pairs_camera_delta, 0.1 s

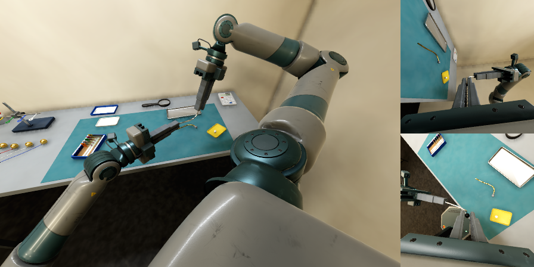R -2 -109 555, -30 80 52, 60 -27 76, 17. L -96 -31 527, 65 -47 59, 4 -76 -65, 4. Camera 529, 0 -70 -71

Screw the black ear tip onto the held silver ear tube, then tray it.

R: position x=+1 y=-1 z=+0 rotation rx=-0.1 ry=+0.0 rz=+0.0 grip=-4 | L: grip=-4
